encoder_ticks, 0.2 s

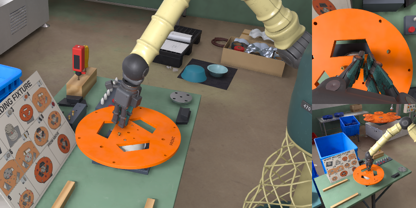R joints 137 14 10 100 -45 -41 93, 796 -290 113, 11 -19 -98, -87 -50 0, 10. Torso joints 578. Base. Camera 1308 813 911, -44 -74 -51, -88 46 9
3612,2208,2166,3182,1533,1581,3103,10,578,0,0,2048

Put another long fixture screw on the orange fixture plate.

3611,2214,2170,3181,1536,1580,3099,24,578,0,0,2048
